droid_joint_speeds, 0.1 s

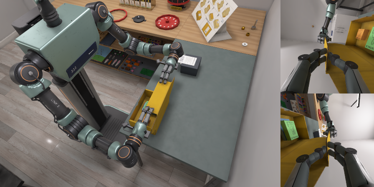R joints 26 7 79 94 -98 -73, 529 -57 1042, -9 99 -8, 4 8 100, 0, tips 0 -7 144, 12 7 146, -12 7 146. L joints 15 20 91 104 -85 -70, 513 126 1042, 10 -99 -8, -6 7 -100, 0, tips 0 7 145, 12 -7 146, -12 -7 146. Torso joints 732. Base. Camera 768 -406 1764, -37 46 -81, 87 49 -11

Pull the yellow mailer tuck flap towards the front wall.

[0.01, 0.00, -0.09, -0.07, -0.03, -0.98, 1.00, 0.000, 0.000, 0.000, 0.000, 0.000, 0.000, 0.000, 0.000, 0.000, 0.01, -0.04, -0.11, -0.04, -0.09, -1.07, 1.00, 0.000, 0.000, 0.000, 0.000, 0.000, 0.000, 0.000, 0.000, 0.000, 0.000, 0.000, 0.000, 0.00]
